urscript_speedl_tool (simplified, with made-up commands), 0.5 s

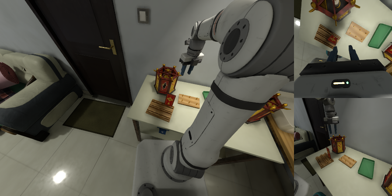R 242 384 501, 0 100 0, 97 0 25, 37. Base. Camera 706, 0 79 62, 100 0 0

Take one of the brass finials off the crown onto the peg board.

speedl(in_tool([0.211, -0.087, 0.032, -0.01, 0.00, -0.45]), a=5)
rq_move(180)
set_base([0.000, 0.000, 0.000])
